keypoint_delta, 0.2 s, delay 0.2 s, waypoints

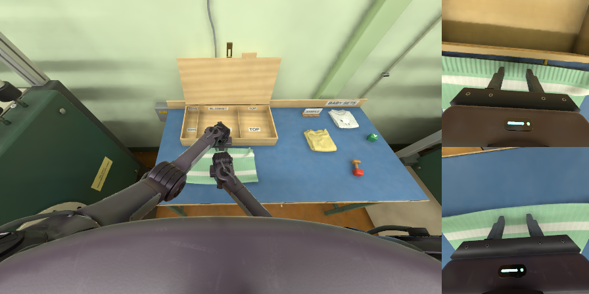R 4 755 281, 0 100 -1, -100 0 -1, 47. L 3 757 466, 0 99 14, 100 0 1, 47. Base. Head 0 57. Camera 786, 0 84 54, 100 0 0

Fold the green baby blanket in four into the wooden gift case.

R499505500500500501500500501 L500503500499500500499500500 B500500500
